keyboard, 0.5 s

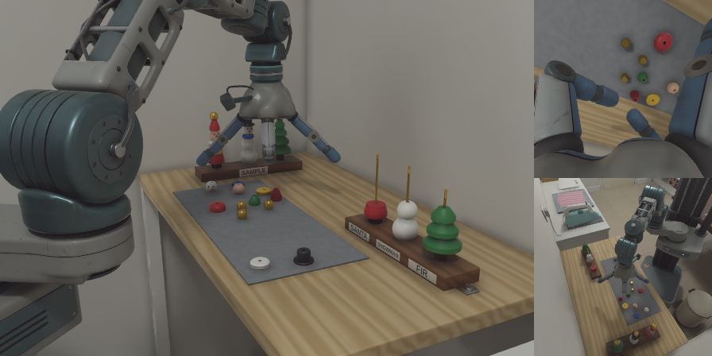R -3 281 976, 0 100 -1, -2 1 100, 22, tips 0 -20 127, 124 0 138, 0 20 127, -124 0 138. Camera 370, -1 30 95, 100 2 0

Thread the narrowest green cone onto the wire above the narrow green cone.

> a25 f36 w28 q2
